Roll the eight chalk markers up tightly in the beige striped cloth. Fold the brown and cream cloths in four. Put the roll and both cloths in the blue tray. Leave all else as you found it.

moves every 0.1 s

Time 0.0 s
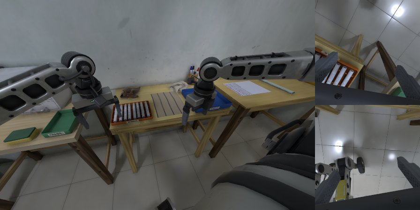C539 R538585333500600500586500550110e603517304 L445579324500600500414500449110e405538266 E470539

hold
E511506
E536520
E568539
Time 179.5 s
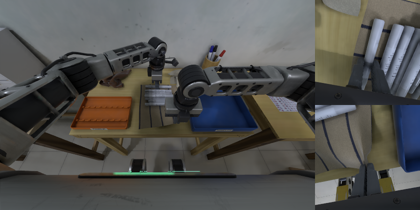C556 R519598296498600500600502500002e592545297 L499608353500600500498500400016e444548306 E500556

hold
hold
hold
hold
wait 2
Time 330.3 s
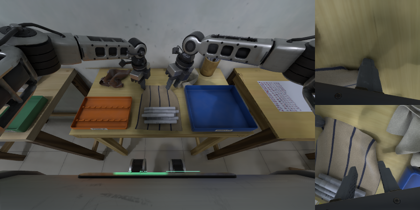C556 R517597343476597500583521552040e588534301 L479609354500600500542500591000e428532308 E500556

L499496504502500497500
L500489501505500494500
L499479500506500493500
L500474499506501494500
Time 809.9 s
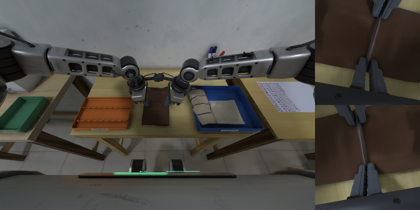C556 R511606321468595501501500600004e592529297 L488606321521598500499500400009e413528297 E500556

hold
hold
R501502500499500500508
hold
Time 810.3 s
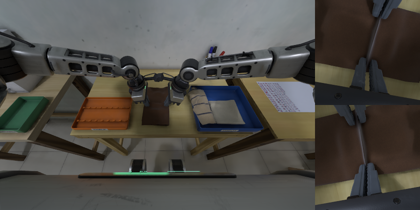C556 R511606321469595501501500600003e592529297 L488606321521598500499500400009e413528297 E500556

hold
hold
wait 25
R501502500500500500490
hold
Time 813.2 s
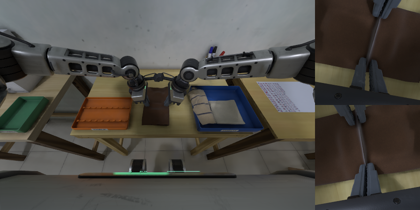C556 R511606321469595500501500600003e592529297 L488606321521598500499500400009e413528297 E500556

hold
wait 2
R501497500 L500498500500500501500
R501492500 L500493500
R500488500 L500489499500500500495
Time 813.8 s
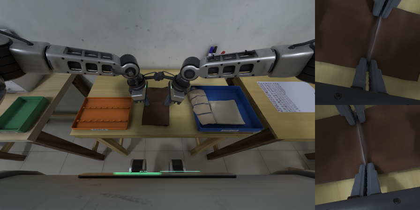C556 R512603321469595500501500600003e593528297 L488604321520598500499500400005e413527297 E500556

R500487500 L500486500
R500485500 L500485501
R500484500 L500484500
R500482500500500499500 L500482499
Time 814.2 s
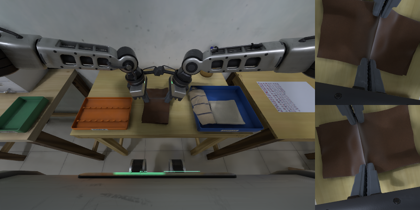C556 R512597321469595500501500600003e594525296 L488597321521598500499500400003e412524297 E500556

R500481500 L500480500
R501479500500499499500e501486500 L501479500500499499500e499496500
R502478500500499499500e500490499 L502477500e496490498
R502476500500499498500e501486499 L502476499500499498500e498485498
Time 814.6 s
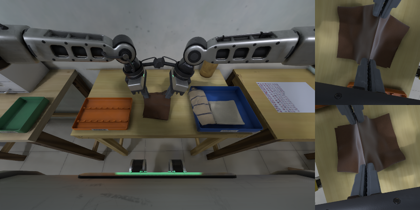C556 R512588321471596500501500600003e594521296 L489588321522598501500501400003e411521296 E500556

R503476500e501485498 L502476500e499487499
R502475501 L502476500499500499500
R503476501500500499500 L503476500499500499500
R505477500 L505477500500500498500
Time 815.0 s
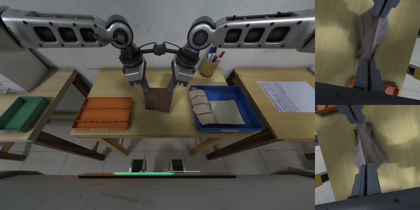C556 R513577321472596500500500600003e595515295 L490577321524597500501500400003e410515295 E500556

R507477501500500499500 L507477501
R510478502500500498500 L510478501500500498500
R512479502 L513479502
R515479503 L515479503500500498500
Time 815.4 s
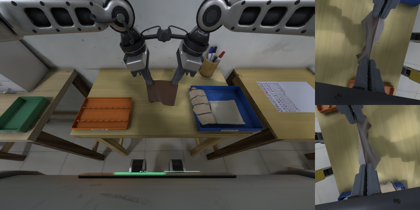C556 R518568322474597500500500600003e598511293 L495568322526596500501500400003e412512296 E500556

R517479503500500499500 L517478503500500498500
R519478503e508489491 L519478503
R518480503500500498500 L518480503500500498500
R512488502 L512488502
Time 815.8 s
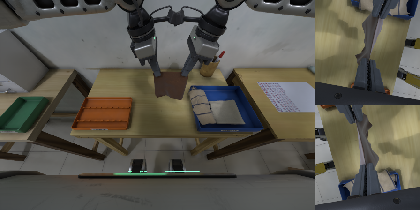C556 R525559323475597500500500600003e602507289 L501560323529596500501500400003e418508298 E500556

hold
hold
hold
hold
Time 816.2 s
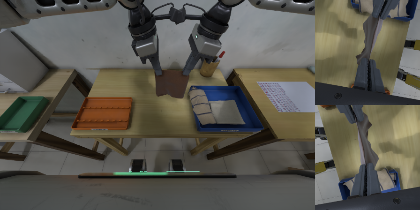C556 R526558323476597500500500600003e602506288 L502559323529596500501500400003e419508298 E500556

hold
hold
hold
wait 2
R516499504502500499500 L515499504502500499500
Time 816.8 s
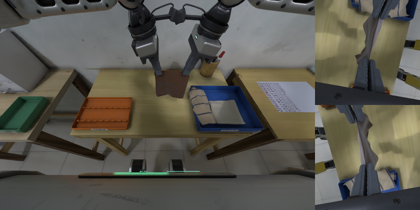C556 R526559323476597500500500600003e602506288 L502559323529596500501500400003e419508298 E500556

R531498508504500498500 L531498508504500498500
R538497510504500498500 L538498509505500498500
R537498509504500497500 L537498509505500498500e529494506
R535498509505500497500 L535498509505500497500
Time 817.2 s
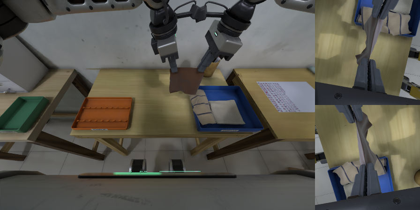C556 R542558327479598506500493600003e610508282 L518558327532594507501507400003e431507301 E500556

R535499508505500497500 L535498508505500497500
R535499508505500498500e515501481 L534500507505500498500
R534500508505501498500 L534500508505500498500
R534500507505501497500 L533499507505500497500
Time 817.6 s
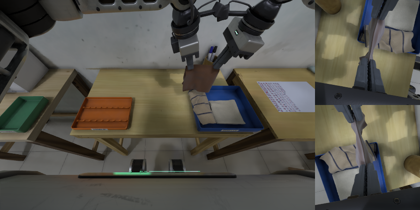C556 R553561334482597513501487599003e615512277 L530561334535593512500513401003e442510308 E500556

R534500506505500497500 L533500506505500497500
R534501506505500497500 L534501506505500497500
R536502506505501498500 L536502506506501498500
R538503506506501498500 L538503506506501498500
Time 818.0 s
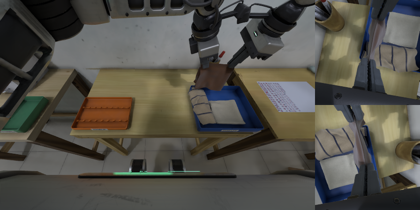C556 R570561337486597521501479598003e620515269 L547561337539590519499521402003e454511307 E500556

R539504505506501498500 L539504506506500498500
R538506505506501498500 L538506505506500498500
R537507505506501498500 L537507505506501498500
R533508505506500498500 L533508504506501498500
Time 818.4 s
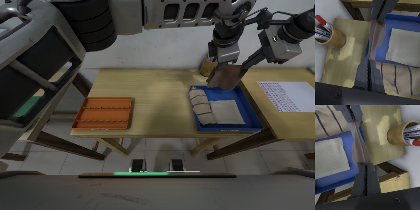C556 R585563339488595529501471596002e625519260 L561564339541588525499528404003e470514304 E500556

R528509504505500498500 L528508504507500498500
R521509503505501497500 L520509503506500498500e517512494
R513509501505501498500 L513509502505501498500e508516498
R506511500504500499500 L506510501504500498500e502514501
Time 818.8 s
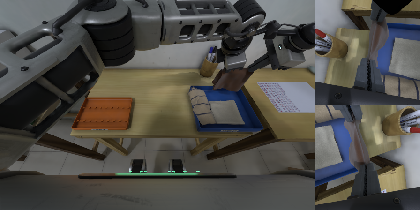C556 R596565337491593537500463593002e629518251 L572565337543584533500537407003e480516296 E500556

R502513500 L502512500502500499500
R500514500 L499515500
R500516500 L499516500
R500517499 L500517500e500514501
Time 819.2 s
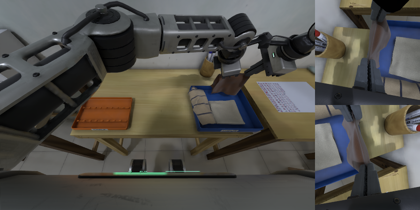C556 R596570337491592537500462593002e629520250 L572570337544583534501537407003e480520297 E500556

R500516499 L500516500e500515500
R500514499e500500500 L499515499e498512501
R500512498 L499512498e498508500
R500508496e501499497 L500509495
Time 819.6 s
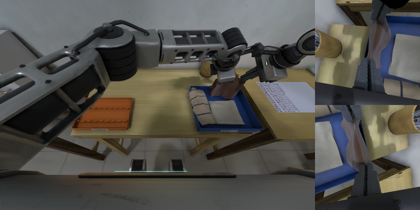C556 R596577336491592537499462593002e629520250 L572577336544583534501537407003e480526297 E500556

R500509491 L500508491
R500506486 L500506486
R500503482 L499503483
R500505480 L499505480
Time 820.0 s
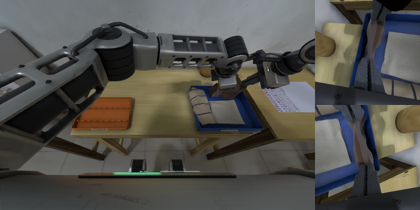C556 R596579330491592538500462593002e631521245 L572579330544583534501538407003e478526297 E500556

R500506481 L500506481
R500507483 L500506483
R500507485 L500506485
R500508486 L500507486
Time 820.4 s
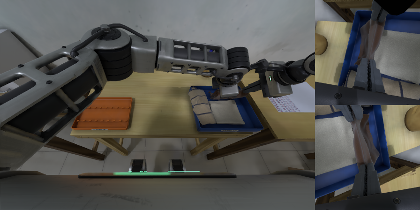C556 R596582323491592538500462593002e631523238 L572582323543583534501538407003e477526298 E500556

R500508487 L500508486
R500509487 L500509487
R500509487 L500509487
R500509488 L500510487
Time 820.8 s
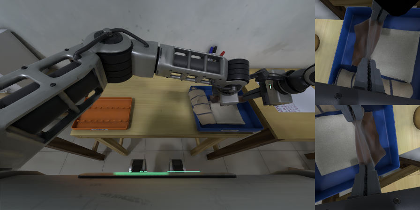C556 R596585318491592537500462593002e632524233 L572586318543583534501537407003e477528298 E500556

R500509489 L500509489
R500506493 L500506493
hold
hold
hold
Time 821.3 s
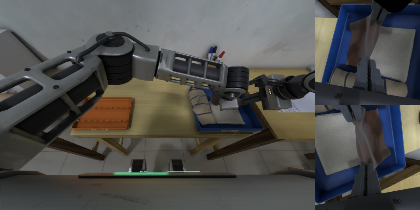C556 R596588314491592537500462593002e632524230 L573588315543583534501537407003e478529297 E500556

R500504496499500500500 L500503496499500500500
R500508493 L500507492
R500509491499500500500 L500509491499500500500
R500509491498500500500 L500509492499500500500
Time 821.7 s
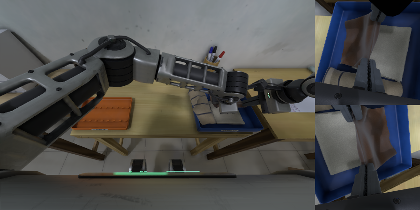C556 R596590312491593536500464593002e632524229 L573591312543584533501536407003e478530297 E500556

R500509492 L500509492498500500500
R500509493498500500500 L500509492498500500500
R500509493498500500500 L499509493498500500500
R501509493497500500500 L499508494497500500500
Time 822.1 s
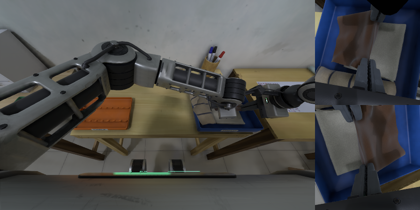C556 R596594309491594533500467594002e632524228 L573594309544585531501534406003e478532297 E500556

R501508494497500500500 L500508495497500500500
R500508495497500500500 L500508495497500500500
R500509495497500500500 L500509494497500500500
R500508496497500500500 L499508496497500500500
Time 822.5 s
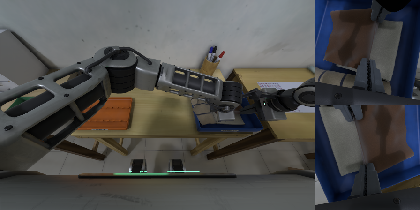C556 R596598306491595529500471596002e632524229 L573598306544586527501529404003e478535296 E500556

R500505497 L500505497
hold
hold
hold
R500500500500500500519 L500500500500500500519
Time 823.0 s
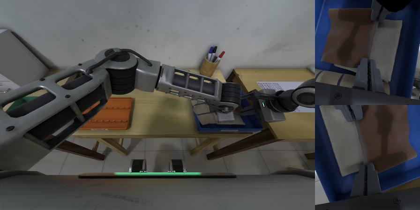C556 R596599306491596528500472596002e632524229 L573599306544586525501528404003e478536296 E500556

hold
R500499500
L500499500
hold
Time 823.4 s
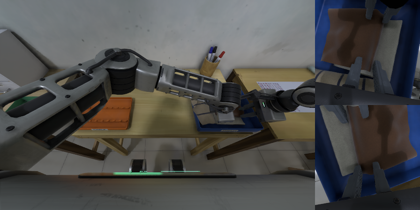C556 R596599306491596527500472596021e632524229 L573599306544586525501528404022e478536296 E500556

hold
R500499500 L500499499
R500498499
R500498498 L500498499
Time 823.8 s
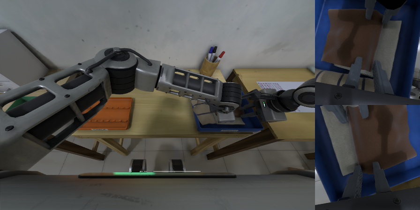C556 R596599305491596528500472596021e632524229 L573599305544586525501528404022e478535296 E500556

R500497498499500500500 L500497498498500500500
R500496498497500500500 L500495497497500500500
R500493497496500500500 L500493497497500500500
R500491496497500500500 L500492496497500500500
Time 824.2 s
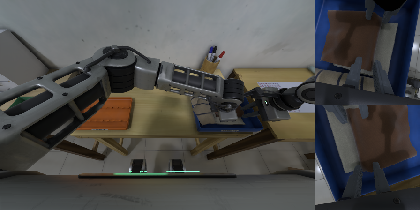C556 R596597304491597524500476597021e632524229 L573597304544587522501525403022e478535296 E500556

R500490496497500500500 L499490497497500500500e500492502
R500489497497500500500 L499488498497500500500
R500486500496500499500 L498486500496500501500
R500484501495500500500 L497484501495500501500
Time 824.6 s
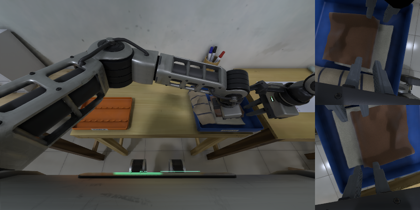C556 R596591303491598519499481598021e632524229 L572591304543589517501519402022e477532297 E500556

R500480503494500500500 L494480502495500501500
R500477504494500500500 L490477503494500501500
R501473505494500500500 L487473505494500501500
R501473505495500500500 L488473506495500500500
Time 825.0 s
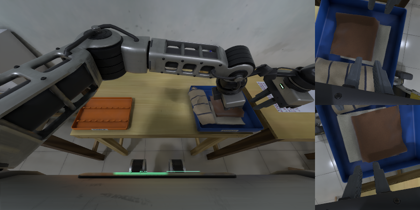C556 R596582305491599511500489599021e632523233 L568582305542590511501511401022e473528299 E500556

R500483504497500500500 L493482504497500500500
L497494501
hold
R500500500
